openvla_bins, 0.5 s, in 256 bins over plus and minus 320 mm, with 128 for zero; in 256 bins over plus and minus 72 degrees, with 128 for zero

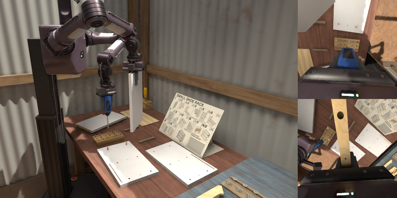R -84 -90 1244, 1 95 31, 96 8 -26, 16. L -255 41 1348, -1 95 31, -84 16 -51, 42. Base. Camera 711, 1 -95 -31

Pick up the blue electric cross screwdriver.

128 128 128 128 128 128 0 126 142 127 128 128 128 74 128 128 128
